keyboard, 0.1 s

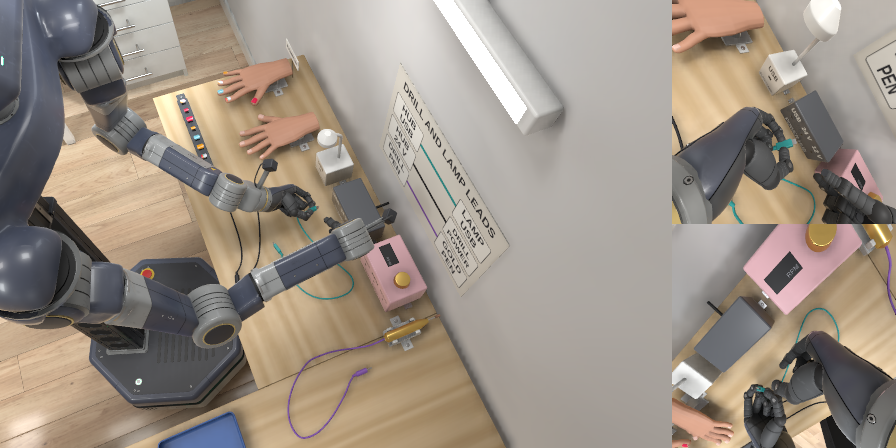R 61 1152 516, -40 53 75, 34 85 -41, 10, tips 15 28 125, 15 64 125, 6 44 71, -10 41 63, -22 39 57. L 23 1188 568, 82 42 -40, -13 -54 -83, 0, tips 18 -38 105, 19 -59 107, 6 -45 63, -10 -43 56, -22 -42 51. Base. Camera 2069, 6 91 41, 100 -6 0

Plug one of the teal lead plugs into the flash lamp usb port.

R> d2 f7 s10 i1 q2 l3 z2 L> a2 f4 w8 i3 q1 j3
